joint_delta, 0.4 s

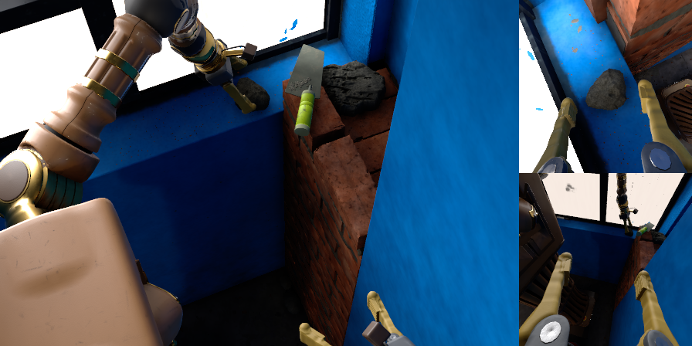R joints 146 5 -1 116 -117 72 -138, 386 -79 306, -17 89 -42, 98 10 -18, 100. L joints 117 30 -29 91 89 -35 49, 458 531 46, 46 -10 -88, -21 -98 0, 98. Torso joints 513. Camera 183 -370 1366, 15 46 -88, 93 -37 -3

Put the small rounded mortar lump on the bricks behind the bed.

L437509546441510514509500
